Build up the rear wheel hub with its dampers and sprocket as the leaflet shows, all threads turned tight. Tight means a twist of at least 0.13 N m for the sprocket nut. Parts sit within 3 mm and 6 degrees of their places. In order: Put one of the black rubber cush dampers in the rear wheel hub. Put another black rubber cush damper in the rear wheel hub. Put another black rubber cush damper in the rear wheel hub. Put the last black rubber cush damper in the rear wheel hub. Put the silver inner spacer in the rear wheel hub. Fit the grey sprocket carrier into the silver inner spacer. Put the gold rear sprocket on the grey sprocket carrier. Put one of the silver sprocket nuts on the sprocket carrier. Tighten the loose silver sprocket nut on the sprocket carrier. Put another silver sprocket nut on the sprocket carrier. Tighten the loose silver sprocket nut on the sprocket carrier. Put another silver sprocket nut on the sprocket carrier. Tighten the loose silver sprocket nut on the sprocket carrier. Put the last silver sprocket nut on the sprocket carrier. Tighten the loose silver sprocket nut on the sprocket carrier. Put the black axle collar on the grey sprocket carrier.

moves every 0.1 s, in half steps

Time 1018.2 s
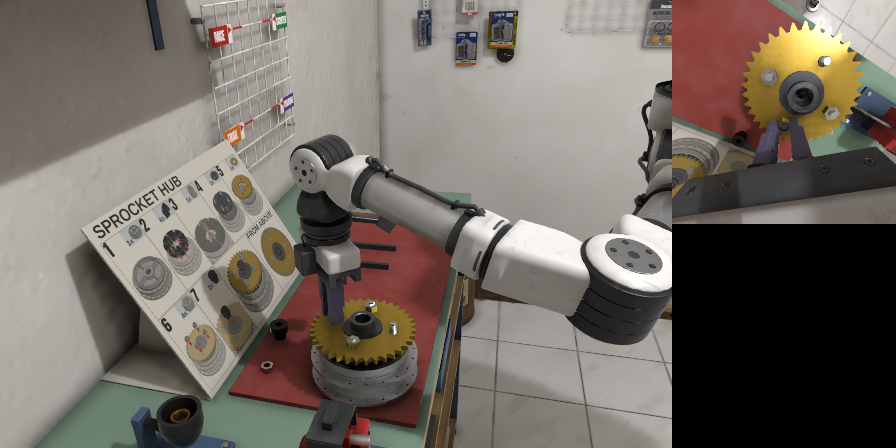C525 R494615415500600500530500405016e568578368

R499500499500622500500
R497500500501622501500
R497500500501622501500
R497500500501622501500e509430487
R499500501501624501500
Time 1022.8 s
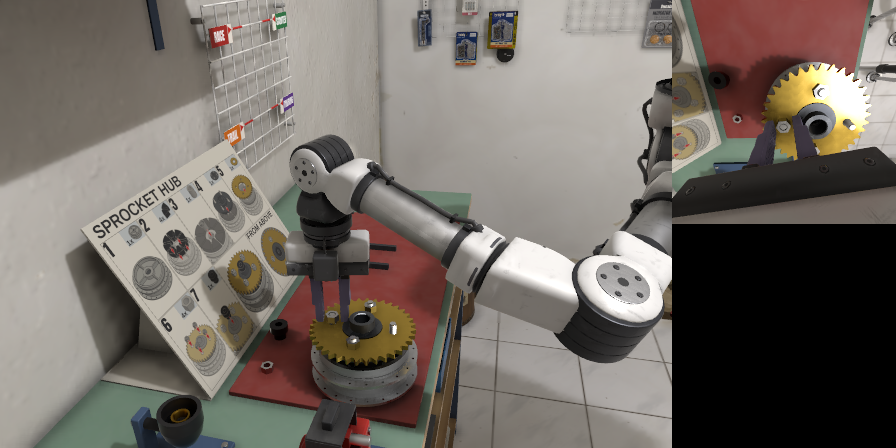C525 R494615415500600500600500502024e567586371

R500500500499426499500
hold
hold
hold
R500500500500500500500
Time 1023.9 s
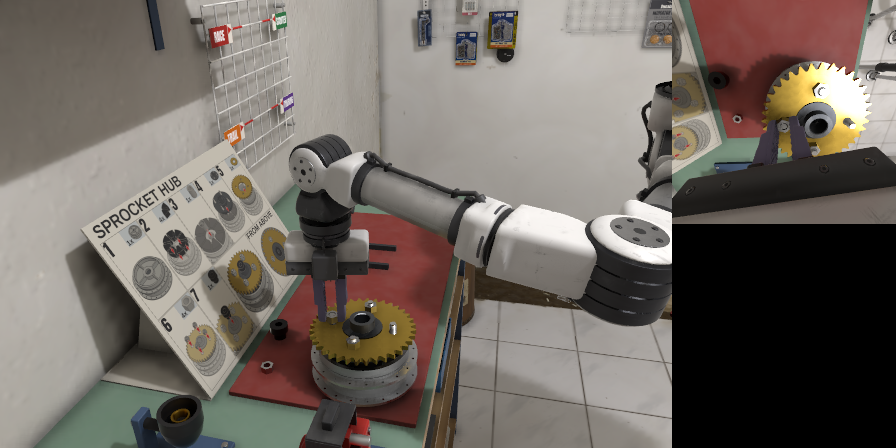C525 R494615415500600499598500480016e569572367

R500502500501622499500
R501500501500622500500
R501500501500622500500
R501500501501622499500
R500500500501622499500
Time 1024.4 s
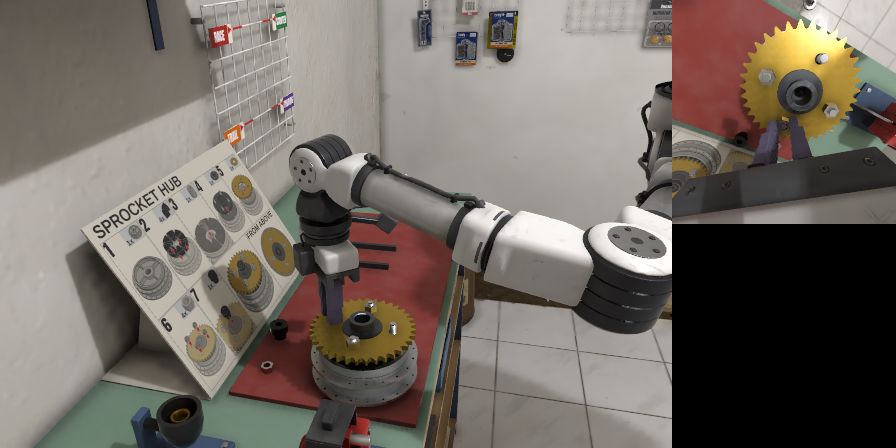C525 R493615415500600499527499404016e569575368

R501500499501622499500
R501500499500622500500
R501502499500624500500
R501502499501624499500
R501502499501622499500
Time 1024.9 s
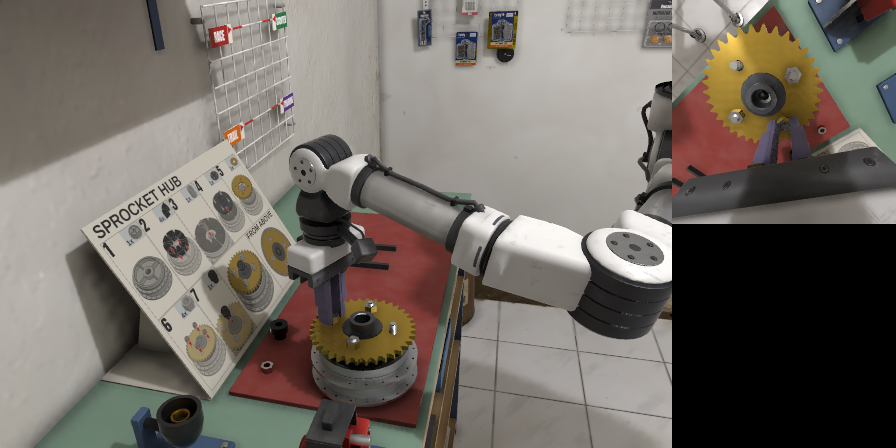C525 R493615415500600500426500433016e568576368

R501500499500622500500
R501500499500622500500
R501500499500622500500e505444491
R501500499500622500500e507442493
R500500497500622500500
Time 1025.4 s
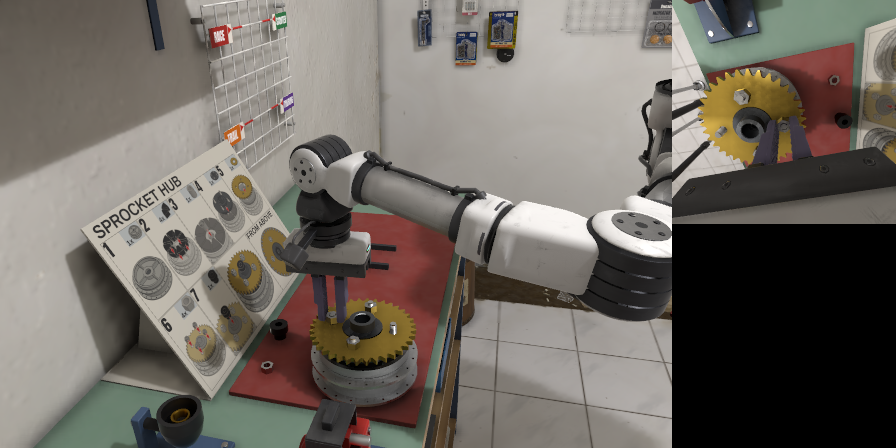C525 R494615415500600499406500535016e569570367

R500500500501622499500e501500499
R500500500501622499500
R500500500500622500500e501498499
R500500500501622501500
R500500500500614500510e501498499
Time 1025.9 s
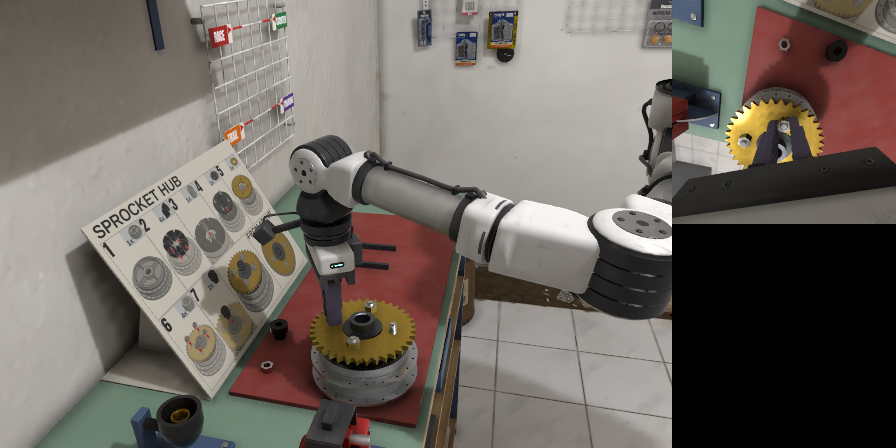C525 R494615415500600499488501599016e569570367

R500500500500574500508
hold
hold
R499500501500500500500
hold
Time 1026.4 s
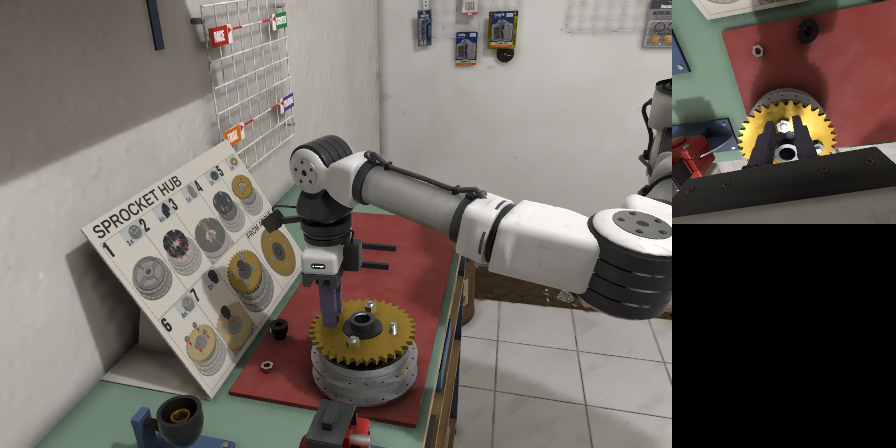C525 R494615415500600499521501598024e569570367

hold
hold
R500500500501452501500
R500500500501404501500e503500497
R500502500501380499500
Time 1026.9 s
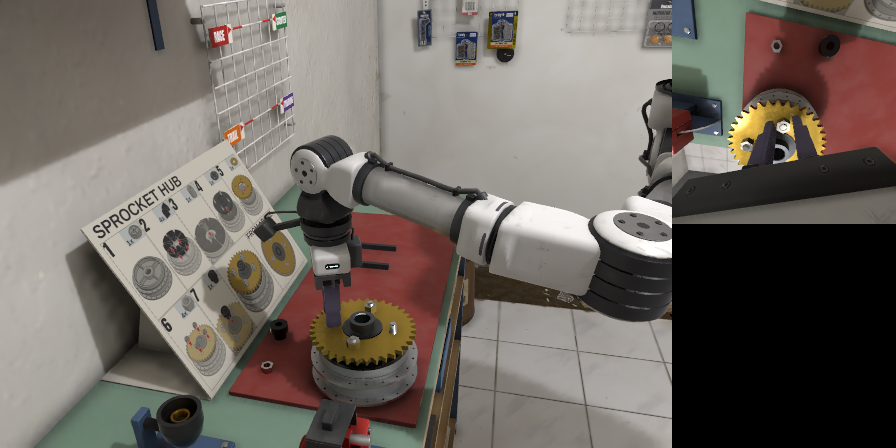C525 R494615415499600500478500597024e570571367

R500500500501378499500e500496497
R500500500500378500500
R501500499499378499500e501496499
R500500500499378499500
R499500499500380500500e497498500
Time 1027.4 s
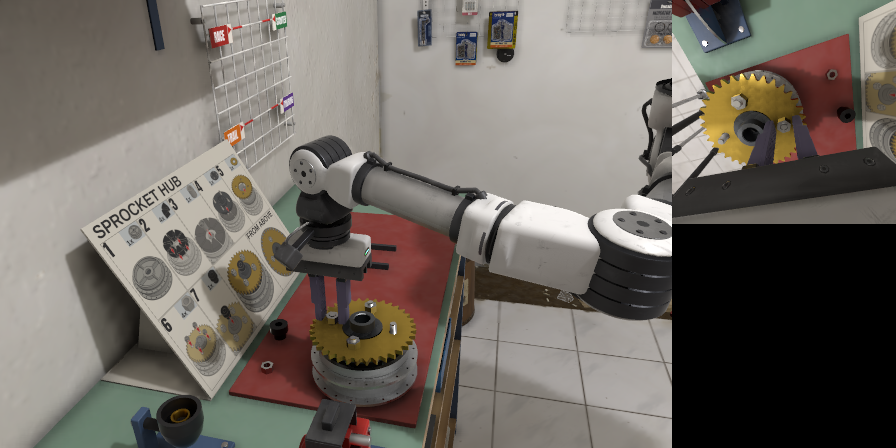C525 R494615415500600500403500525024e569570367

R500500500500380500500
R500500500500378500500e501498499
R500500500500378500500
R500500500499378499500
R500500500501378499500e497496500
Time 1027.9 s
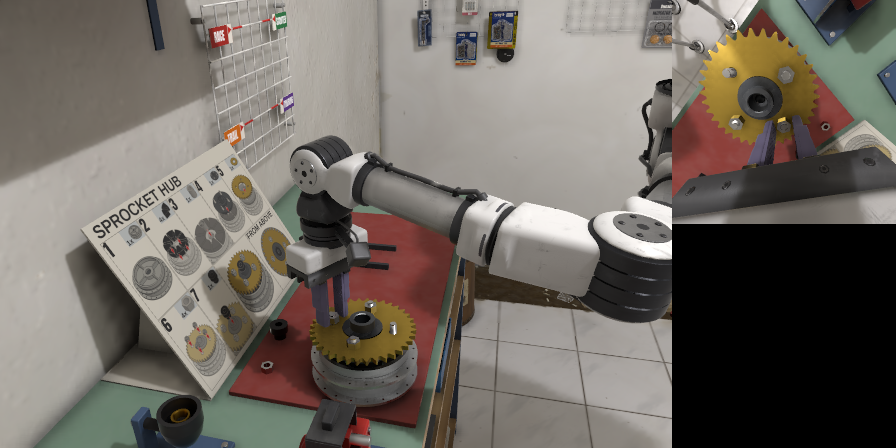C525 R494615415500600500433500425024e569571367

R500500500500380500500
R501500499500380500500
R500500500500378500500
R500500500501378499500
R499500501501378499500
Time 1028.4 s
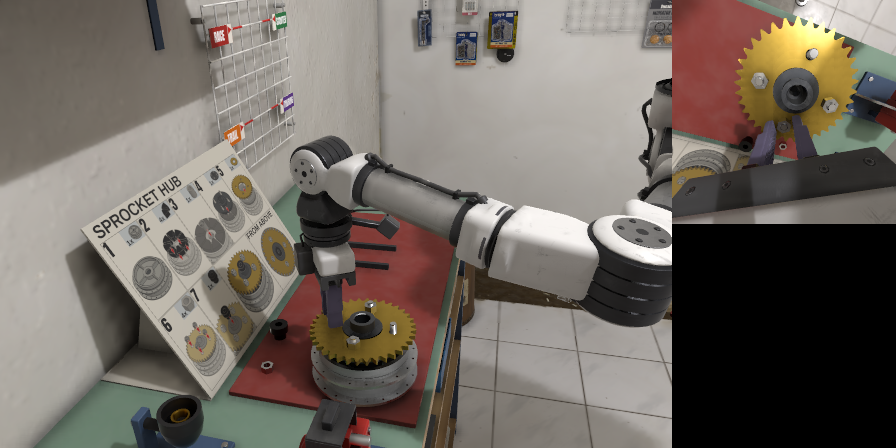C525 R494615415500600500535500406024e569572367

R500500500500378500500
R500500500499378499500
R500502500500380500500
R499502501500380500500
R500500500500378500500
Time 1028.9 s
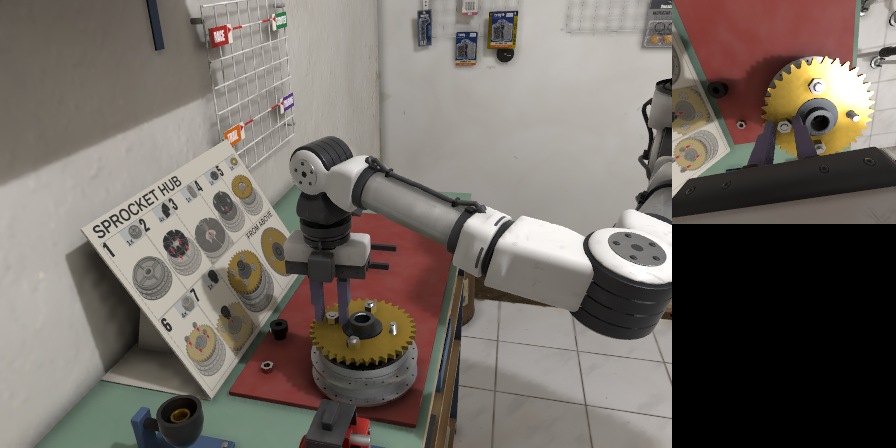C525 R493616415500600500599500488024e569576368

R501500501500386500483
R500500500500428500500
R500500500500472500500
hold
hold
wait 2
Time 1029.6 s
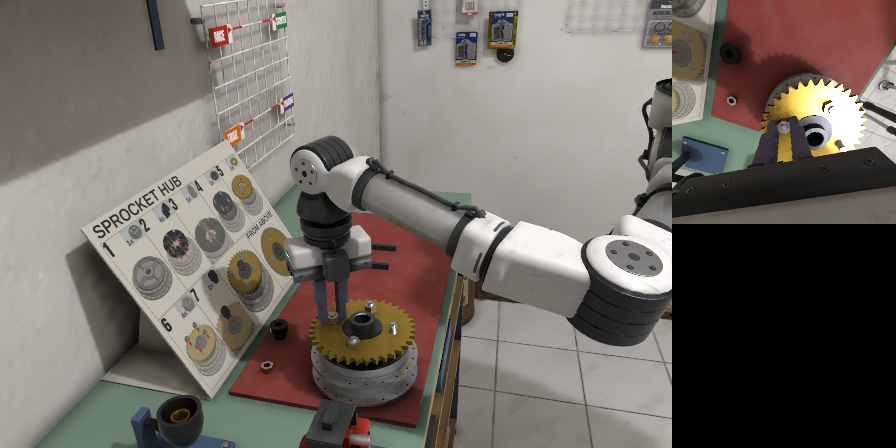C525 R494615415500600500595500531016e569579368

hold
R500500500500548500500e501472496
R500502500500598500500e503466494
R500502500500620500500
R500502500500622500500e501492499
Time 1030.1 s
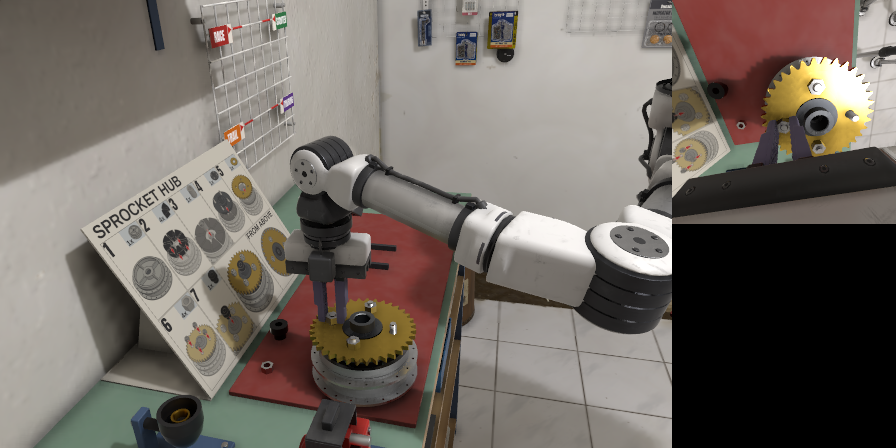C525 R494616415500600500594500466016e569574367

R500502500500622500500
R500502500500622500500e501492499
R500502500500622500500
R500502500500622500500
R500502500500622500500e500500500
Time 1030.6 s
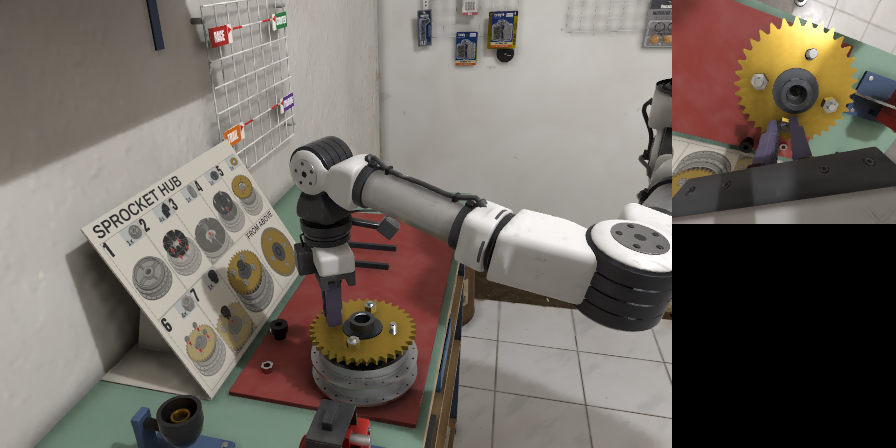C525 R494616415500600500513500401016e569574367

R500502500500622500500
R500502500500622500500e501492499
R500502500500622500500
R500502500501624501500e501498499
R500500500501624501500
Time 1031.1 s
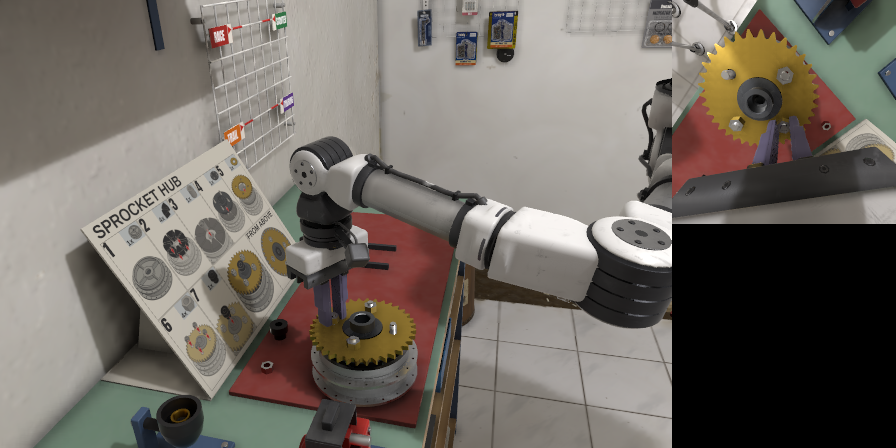C525 R494616415500600500417500444016e569573367

R500502500500622500500e500498500
R500502500500622500500
R500502500500622500500e501492499
R501500501500622500500
R501502501500622500500
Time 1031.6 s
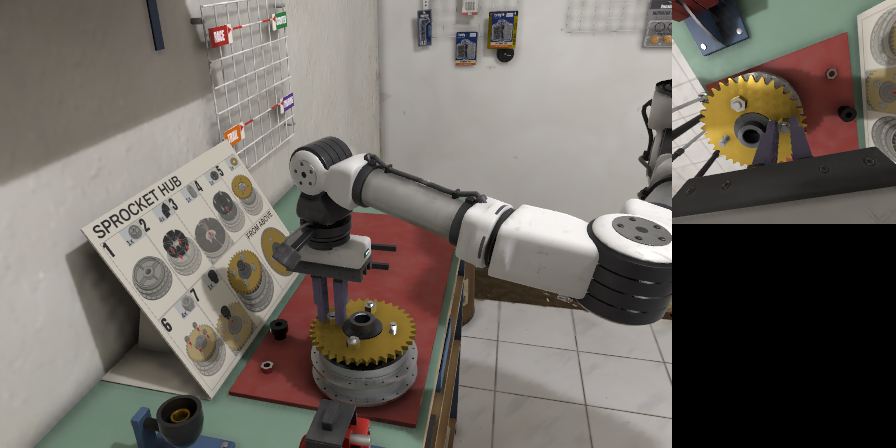C525 R494616415500600500412500548016e569572367

R501502501500622500500e500500500
R501502501500622500500
R501502501501624499500e500498500
R501502501501624499500
R501502501500614500510e501494499
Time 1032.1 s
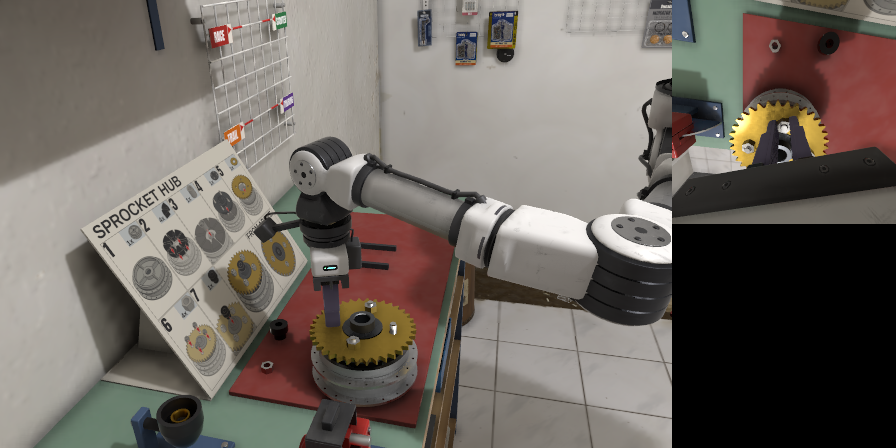C525 R493616415500600500502500600016e569572367

R501502501500574500508
hold
R500500500501504499500
hold
hold
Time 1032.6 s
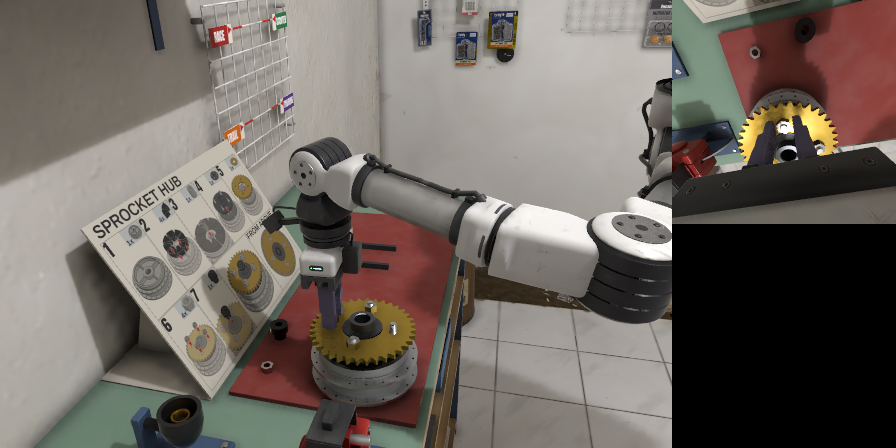C525 R494616415500600500524500597024e569571367

hold
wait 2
R500500500499452501500
R501500499499404501500e501500499
R501500499500380500500
R499500499500378500500e500500500
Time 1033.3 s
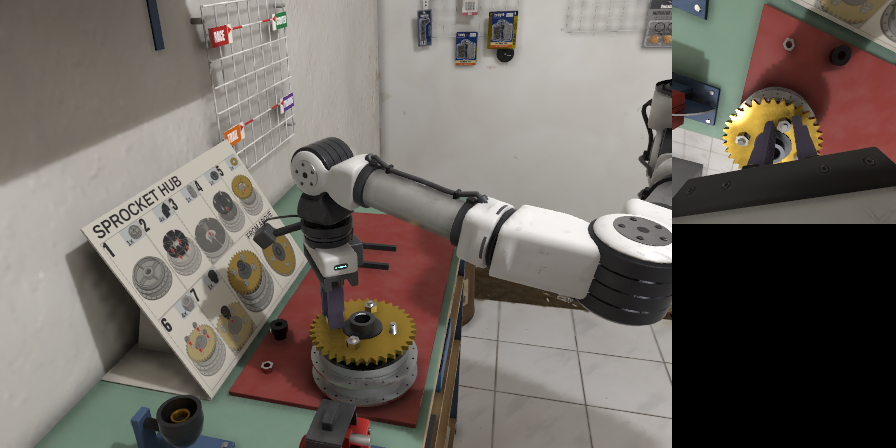C525 R494616415500600500460500592024e570572367

R500500500500378500500
R500500500500380500500e500500500
R500500500500380500500
R499500499500378500500e500500500
R500500500500378500500
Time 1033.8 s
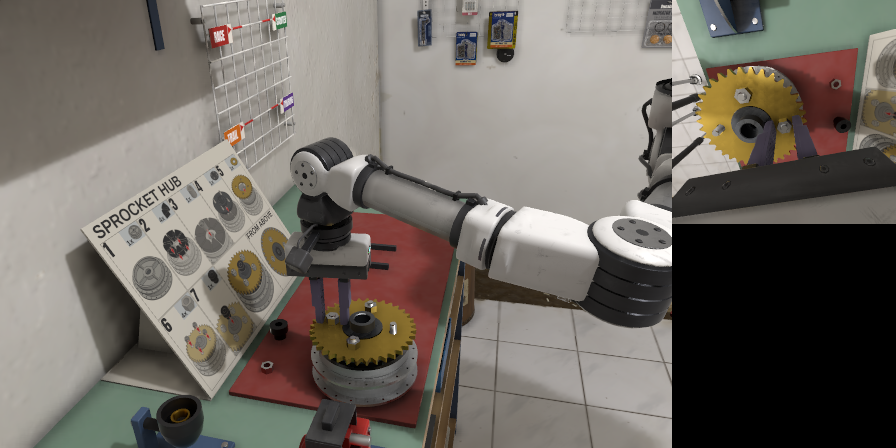C525 R494616415500600500400500507024e570572367

R500498500500378500500e500502500
R500500500500378500500
R500500500500378500500e500502500
R500500500500380500500
R500500500500380500500e500500500
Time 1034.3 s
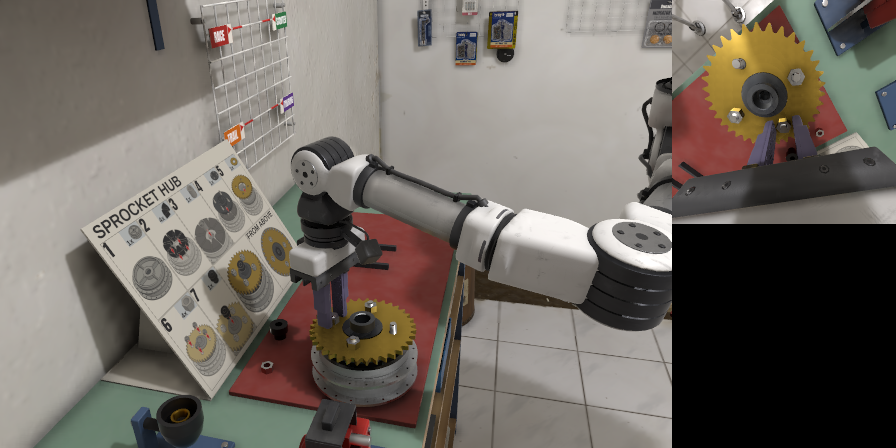C525 R494616415499600500448499415024e570573367

R500500500500378500500
R500500500500378500500e500500500
R500500500500378500500
R500500500500378500500e499504501
R500500500501378499500e499504501
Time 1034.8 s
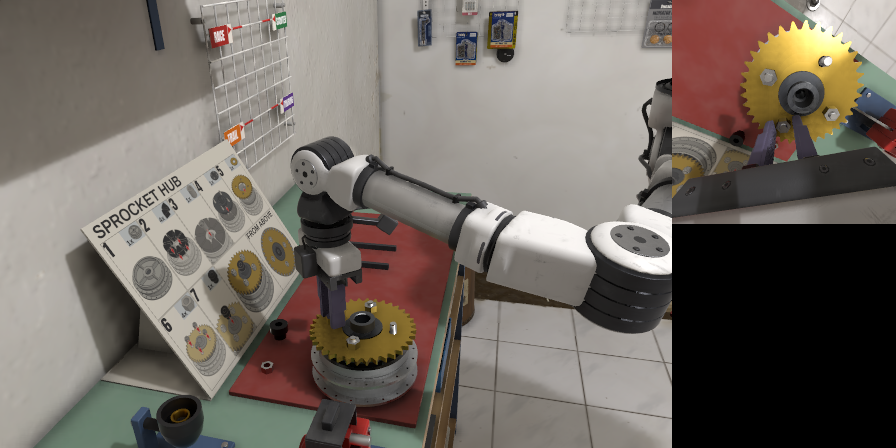C525 R494616415499600499552500415024e569574367

R500500500501380501500
R500500500501380501500e501498499
R500500500500378500500e504474496
R500500500500378500500e501468496
R500500500500386500483
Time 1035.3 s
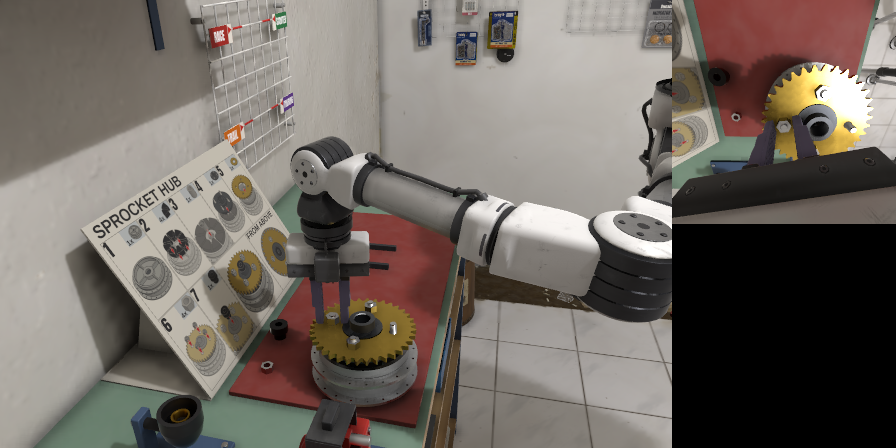C525 R494616415499600499600501506024e570571367

R500500500500428500500
R500498500500472500500
hold
hold
hold
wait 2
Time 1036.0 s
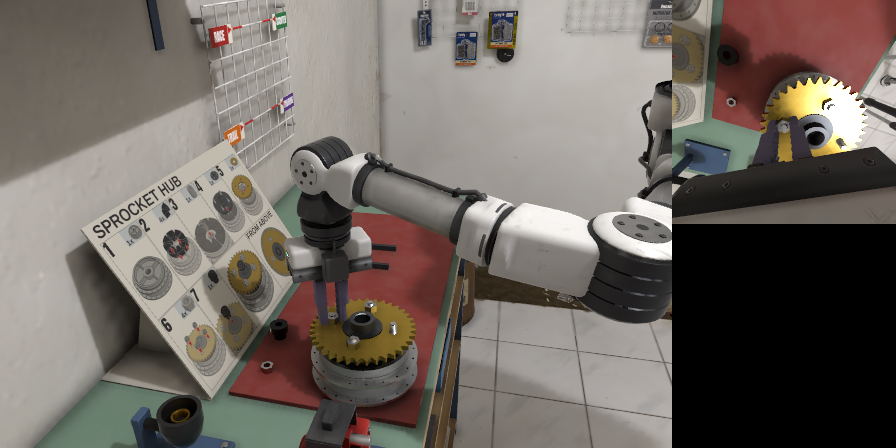C525 R494616415500600499596501527016e569571367

R500500500500548500500e500496500
R500500500500598500500
R500500500500620500500e501496499
R500500500500622500500
R500500500500622500500e501496499
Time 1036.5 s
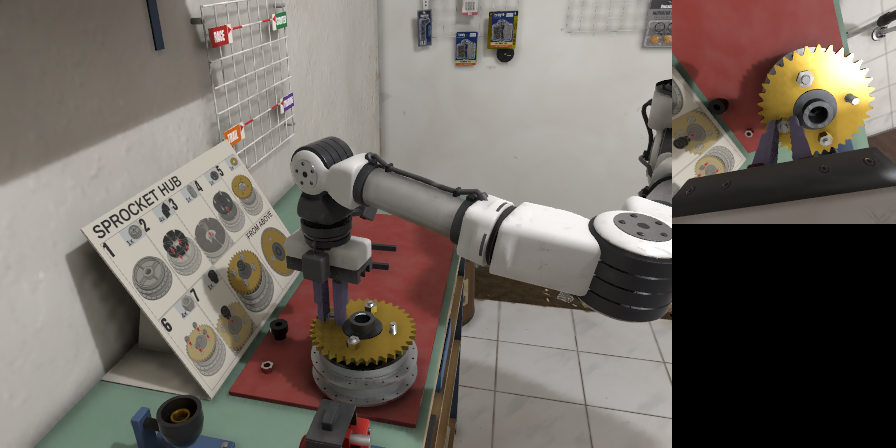C525 R493616415499600499582500443016e570571367

R500500500500622500500
R500500500500622500500e501496499
R500500500500622500500
R500500500499622499500
R501500499499622499500e500500500
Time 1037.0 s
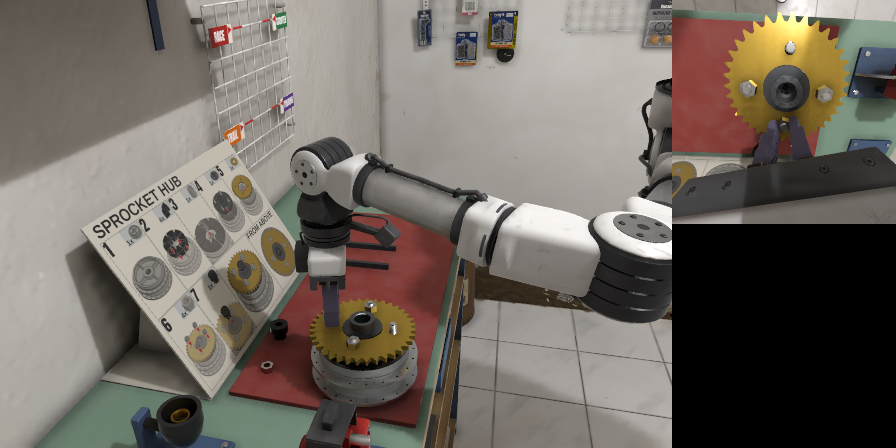C525 R493616415499600500487500401016e570571367

R501500499500622500500
R501500499500622500500e501494499
R501500499500622500500
R501500499500622500500e501496499
R501500499497622500500
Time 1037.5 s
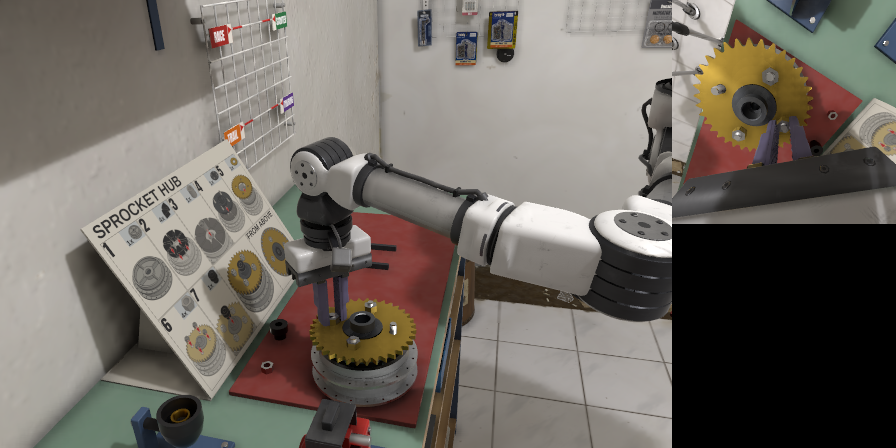C525 R494616415499600500406500466016e570570367

R501500499499622501500e501498499
R500500500500622500500
R500500500500622500500e499496499
R500500500500624500500
R500500500500624500500e500500500
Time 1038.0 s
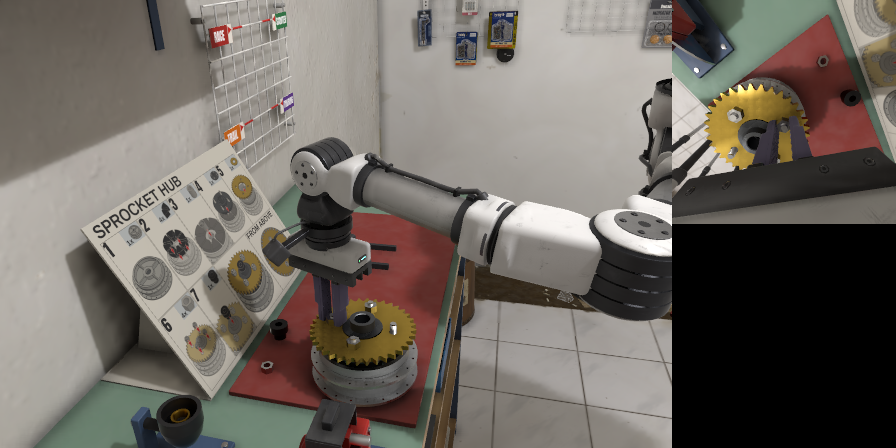C525 R494616415500600500427500569016e570570367

R500500500499622501500
R500500500499622501500e499496499
R500500500500622500500
R500500500500614500510e499496499
R500500500500574500508
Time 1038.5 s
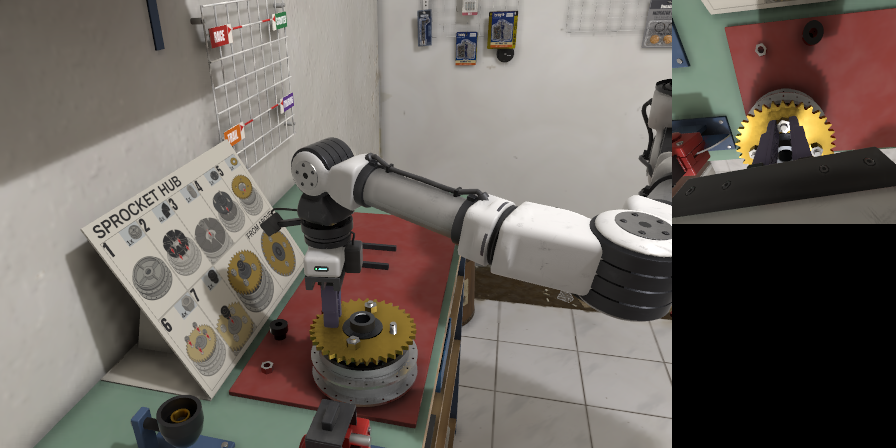C525 R494616415499600500522500597016e570570366

R500500500500530500500
hold
hold
hold
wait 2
R500500500500452500500
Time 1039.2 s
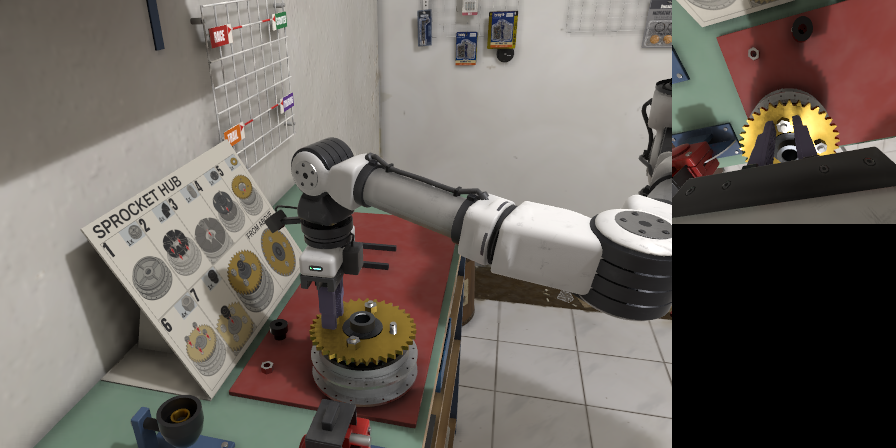C525 R494616415499600500528500596024e570570366

R500500500499402499500e496498502
R500500500499380499500
R500500500500378500500e500496497
R500500500500378500500
R500500500500378500500e499498499
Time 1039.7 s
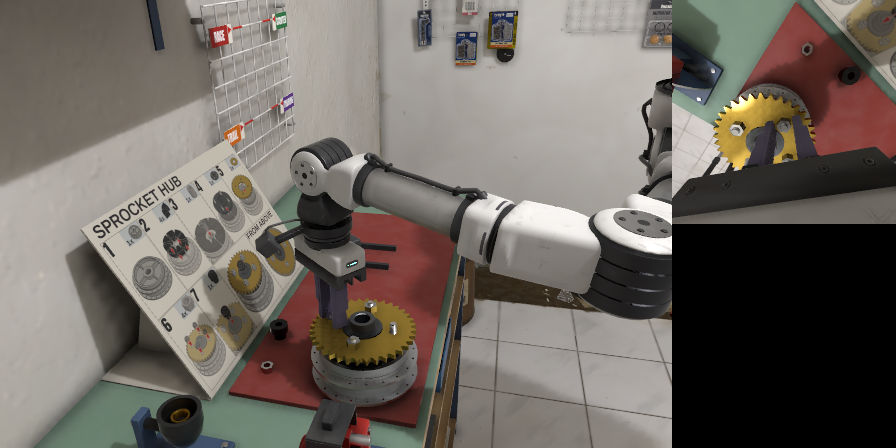C525 R494616415500600499435500576024e570570367

R500500500500380500500
R500500500499380501500e499498499
R500500500499378501500
R500500500500378500500e501498499
R500500500500378500500
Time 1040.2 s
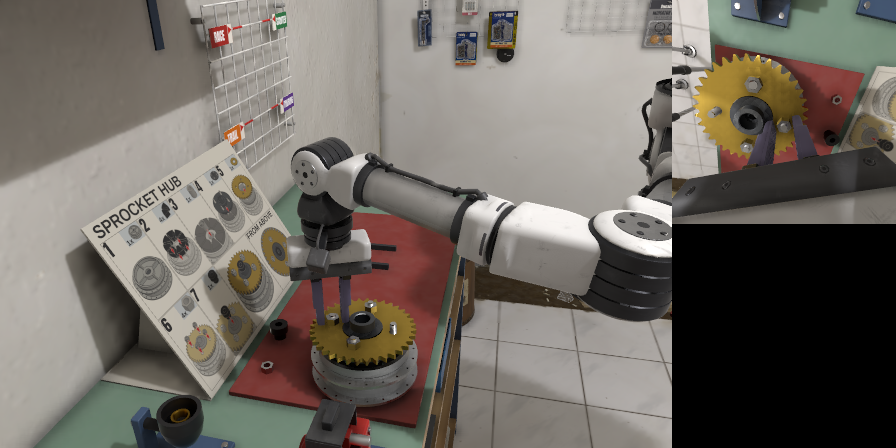C525 R494616415500600499403499478024e570570367

R499500499500378500500e500500500
R500500500500378500500
R500500500500380500500e499496499
R500500500500380500500
R500500500500378500500e499496499
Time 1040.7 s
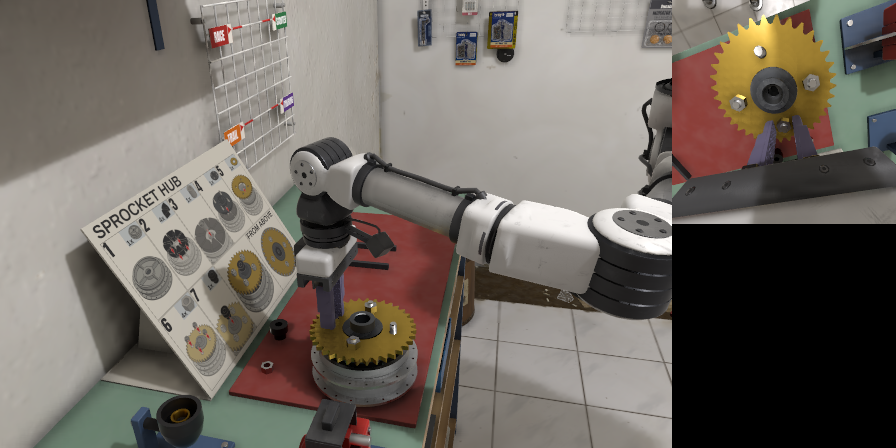C525 R494616415500600499474499403024e569570367

R500500500500378500500
R500500500500378500500
R500500500500378500500e500504500
R500500500500380500500
R500500500500380500500e501494499
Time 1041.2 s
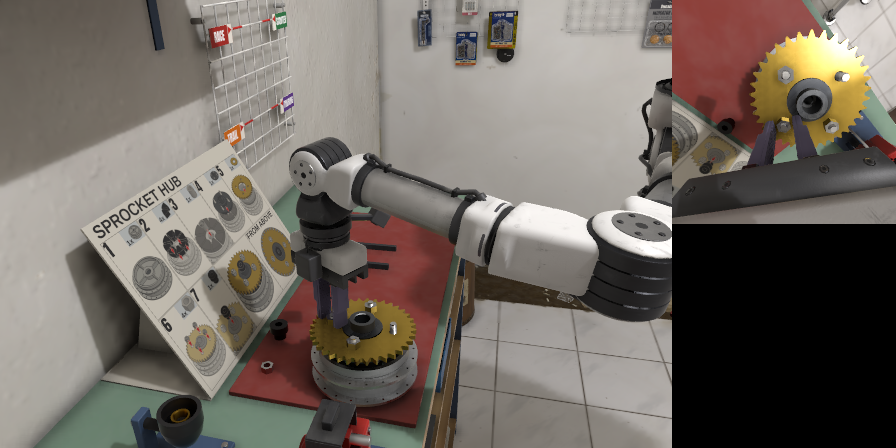C525 R494616415500600499574499433024e569571367

R500500500500378500500
R500500500499378501500
R500500500499386501483e501500499
R501500501500428500500
R500500500500472500500
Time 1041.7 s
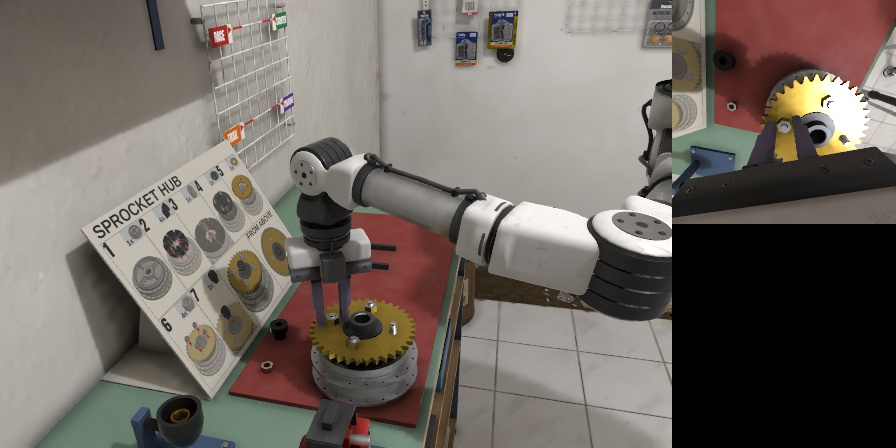C525 R494616415500600499598500522024e569570367

hold
hold
hold
hold
hold
R500500500500546500500
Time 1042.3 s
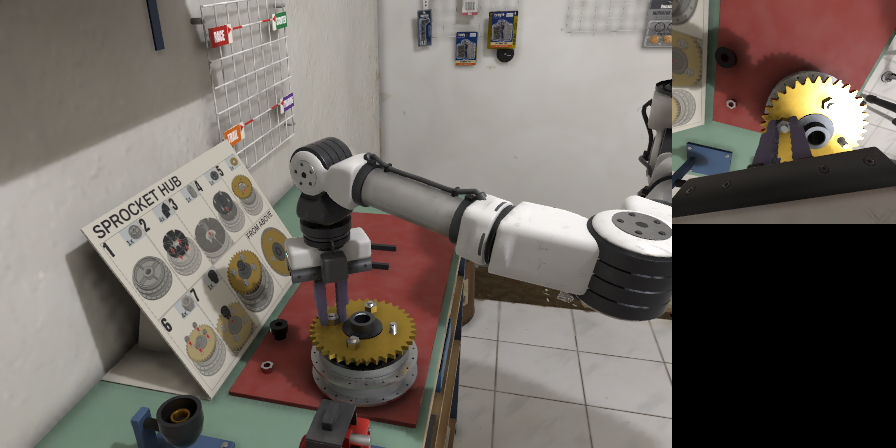C525 R494616415500600499598500522016e569570367

R500500500500594500500e500502500
R500500500500616500500
R500500500501618499500e501494499
R500500500501618499500
R500500500500618500500
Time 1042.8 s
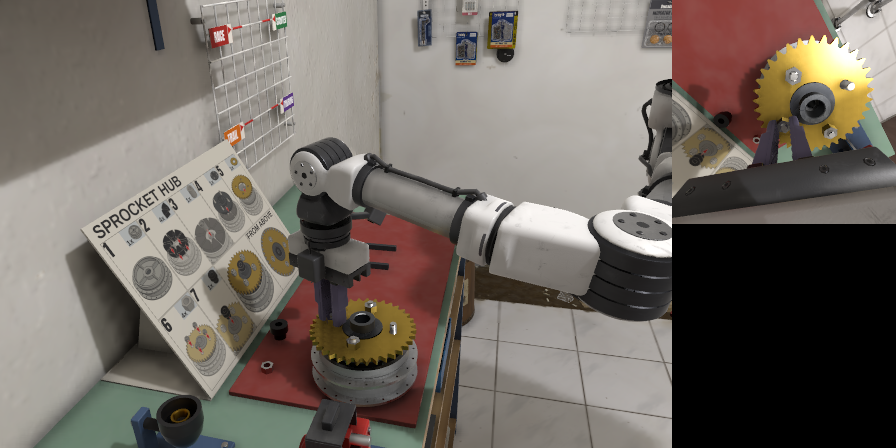C525 R494616415500600500568500427016e570570367

R500500500500618500500e501496499
R500500500500618500500
R500500500500618500500
R500500500500618500500e497498500
R500500500500618500500
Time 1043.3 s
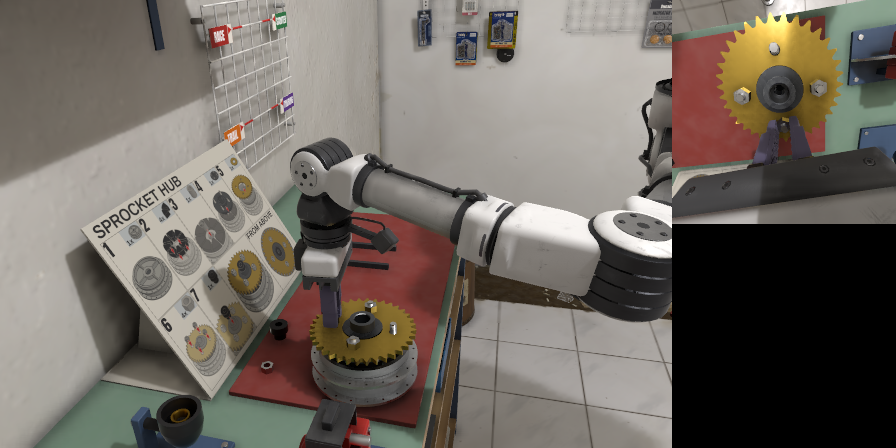C525 R494616415500600500470500405016e570571367

R500500500500618500500e499494499
R500500500499618499500
R500500500500618500500
R500500500500618500500e499498499
R500500500500618500500
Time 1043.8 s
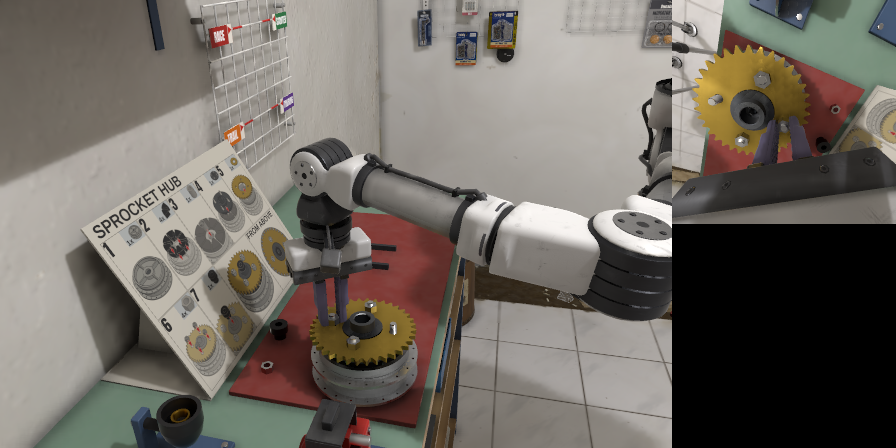C525 R494616415500600499402500480016e570570367

R500500500500618500500
R500500500500618500500e499498499
R500500500500618500500
R500500500500618500500e501496499
R500500500500616500500
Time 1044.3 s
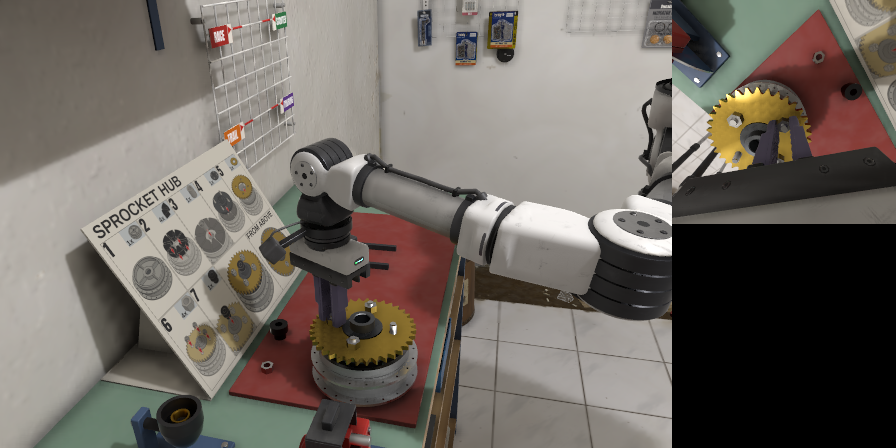C525 R494616415500600499434500575016e570570367

R500500500500610500500e501498499
R500500500500572500500
R500500500500530500500
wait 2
R500500500500502500510
R500500500500502500508
